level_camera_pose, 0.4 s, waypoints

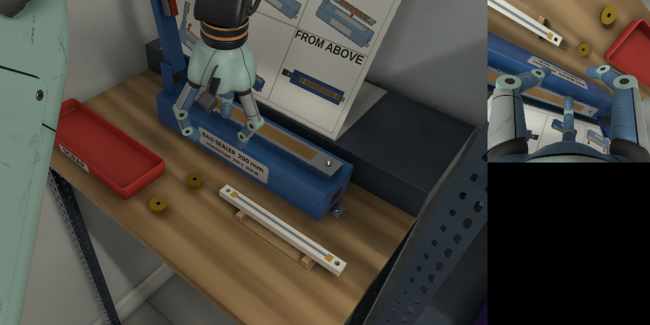R -18 412 498, -3 100 3, -77 -4 64, 63, tips 0 -39 146, 34 19 147, -34 20 146. Base. Camera 517, 3 70 72, 100 -4 0
R495603374497600503423496564063t500500500i500500500m500500500 B500500500

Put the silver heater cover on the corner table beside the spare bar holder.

R504603380499600501494499600063
